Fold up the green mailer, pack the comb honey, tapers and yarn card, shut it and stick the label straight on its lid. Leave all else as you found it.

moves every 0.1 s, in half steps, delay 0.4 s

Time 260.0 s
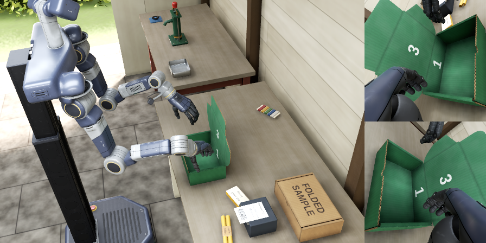C538 R497792544523597498537493593073t515502624i521591626m504591625r487592622l473592608e412774534 L481788614517598511419507558074t515498625i521409626m504409625r487409622l472407608e387775644

R482468491507538508500 L481470511493462505500
R482470491507538508500 L481470511491464505500
R482470491504536508500 L480468509491464505500
R481470492504536508500 L480468509492464504500
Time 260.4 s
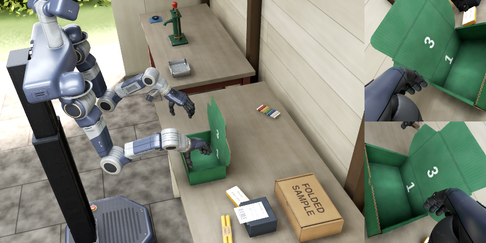C538 R493785542517598496561492579073t515502624i521591626m504591625r487592622l473592608e408775536 L477781615512599509406508533074t515498625i521409626m504409625r487409622l472407608e386775643

R481470492505538507500 L481470511493464505500
R482470491505538507500 L481470511493462505500
R483468492505536509500 L481472508493464505500
R482468493505536509500 L488482506495478503500
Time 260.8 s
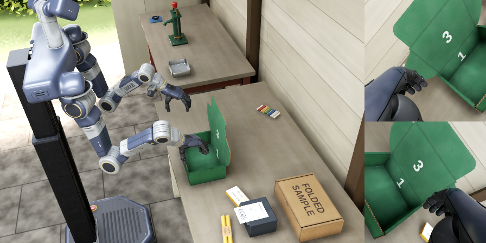C538 R489779540510599497581494559073t515502624i521591626m504591625r487592622l473592608e406776537 L473775617506600505400506505074t515498625i521409626m504409625r487409622l472407608e388774641

R483472492505534507500
R488482496502522504500
hold
R497498500500500500500
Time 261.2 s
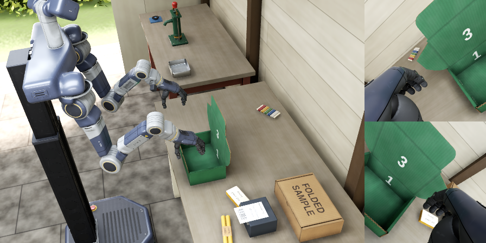C538 R485772538503600499594497533073t515502624i521591626m504591625r487592622l473592608e407776537 L469769619502600501402502479074t515498625i521409626m504409625r487409622l472407608e392773638

hold
hold
hold
hold
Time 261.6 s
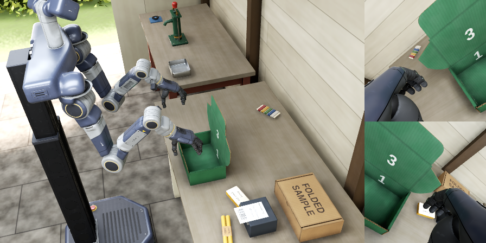C538 R484769537501600500598499520073t515502624i521591626m504591625r487592622l473592608e409775538 L469769619501600501403501478074t515498625i521409626m504409625r487409622l472407608e393772638

R496498502 L496498502
R494498501 L495498503
R494498501
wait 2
L483500543500490500500
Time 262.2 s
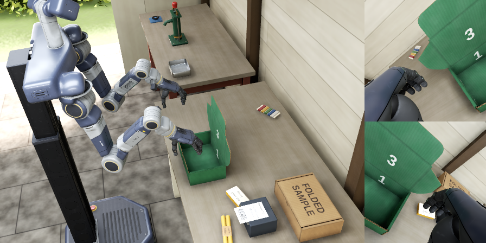C538 R483769537501600500598499521073t515502624i521591626m504591625r487592622l473592608e409775538 L469769619501600501402501478074t515498625i521409626m504409625r487409622l472407608e393772638

L470498586500478500500
L464498602498474499500
L464498602500474500500
L464498602500474500500
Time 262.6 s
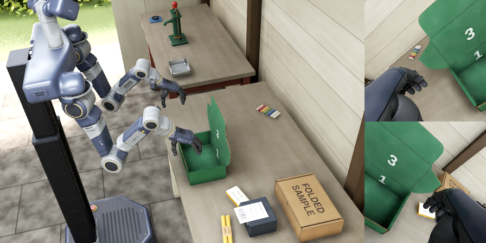C538 R483769537501600500598499521073t515502624i521591626m504591625r487592622l473592608e408775538 L469769619501600501402501478074t515498625i521409626m504409625r487409622l472407608e393772638

L466498601500474500500
L465498598500474500500
L465498598500474500500
L464498599500474500500
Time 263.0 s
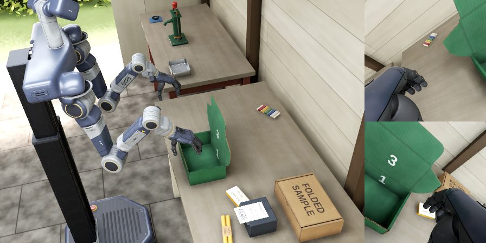C538 R483769537501600500598499521073t515502624i521591626m504591625r487592622l473592608e408775538 L462769639501600500408501461074t515498625i521409626m504409625r487409622l472407608e386775642

L466500601502474501500
L466498601503474500500
L466498601501474498500
L466498601500474500500
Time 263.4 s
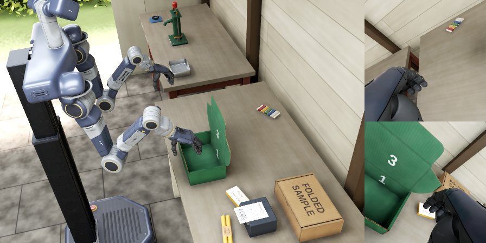C538 R483769537501600500598499521073t515502624i521591626m504591625r487592622l473592608e408775538 L454768664502600500419501442074t515498625i521409626m504409625r487409622l472407608e381776645

L467498599500474500500
L465498598500474500500
L465498598500474500500
L464498599500474500500
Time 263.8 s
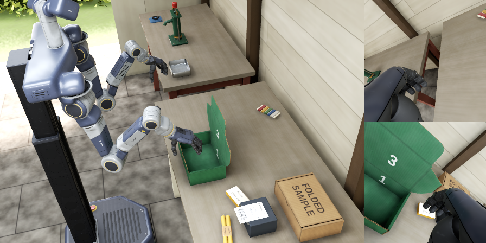C538 R483769537501600500598499521073t515502624i521591626m504591625r487592622l473592608e408775538 L447768686502600500432502427074t515498625i521409626m504409625r487409622l472407608e382776647

L467498592503476500500
L481498556503484500500
L491498518
hold
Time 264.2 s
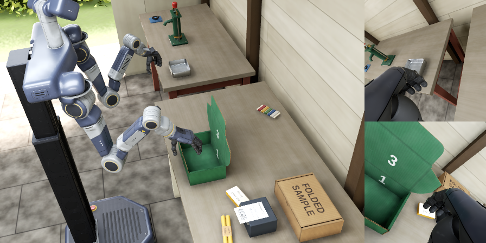C538 R483769537501600500598499521073t515502624i521591626m504591625r487592622l473592608e408775538 L440768705501600500445501416074t515498625i521409626m504409625r487409622l472407608e385775651

hold
hold
hold
L501500498
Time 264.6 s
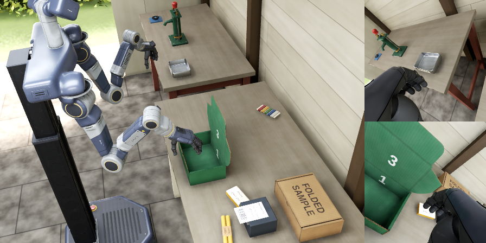C538 R483769537501600500598499521073t515502624i521591626m504591625r487592622l473592608e408775538 L436768718502600501455501410074t515498625i521409626m504409625r487409622l472407608e388773654

hold
L500498497
hold
hold
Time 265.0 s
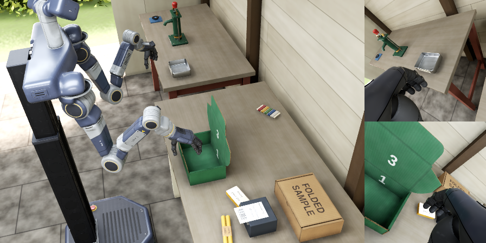C538 R483769537501600500598499521073t515502624i521591626m504591625r487592622l473592608e408775538 L436768717501600501455502410074t515498625i521409626m504409625r487409622l472407608e388773654

hold
B502501497
B507504487
B514508473
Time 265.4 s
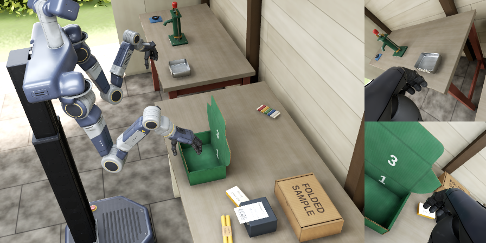C538 R483769537501600500598499521073t515502624i521591626m504591625r487592622l473592608e408775538 L436768717501600501455502410074t515498625i521409626m504409625r487409622l472407608e388773654

B521512460
B527515448
B533517439
B537518432
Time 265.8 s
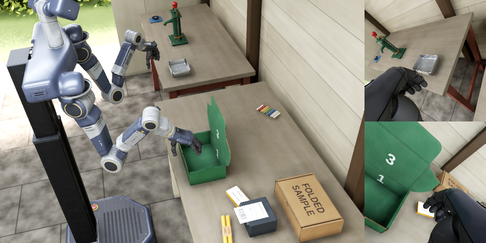C538 R483769535501600500598499518073t515502624i521591626m504591625r487592622l473592608e409775538 L440767716502600501453502412074t515498625i521409626m504409625r487409622l472407608e390773655

B539519428
B539519426
B538519428
B535518433
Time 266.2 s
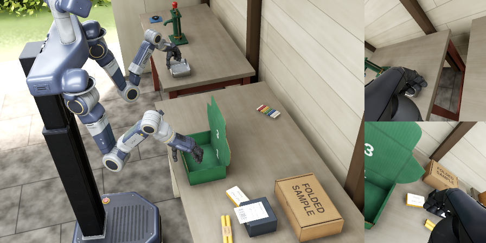C538 R484769522501600500600499499073t515502624i521591626m504591625r487592622l473592608e412775539 L477768709502600501437502422074t515498625i521409626m504409625r487409622l472407608e417773657

B531516441
B526513451
B520511462
B512507475
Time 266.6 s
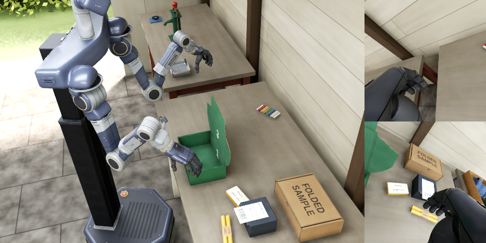C538 R483769509501600500598499480073t515502624i521591626m504591625r487592622l473592608e414775539 L512768693502600500423501436074t515498625i521409626m504409625r487409622l472407608e439773655

B505503489
hold
hold
hold
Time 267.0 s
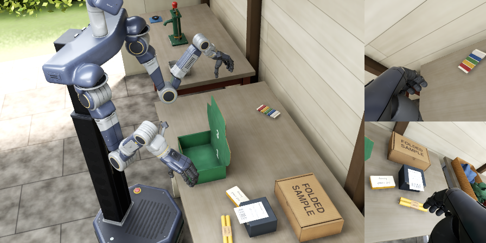C538 R480769500501600500594499467073t515502624i521591626m504591625r487592622l473592608e416775540 L534768678501600500415501447074t515498625i521409626m504409625r487409622l472407608e459773650

hold
hold
hold
hold
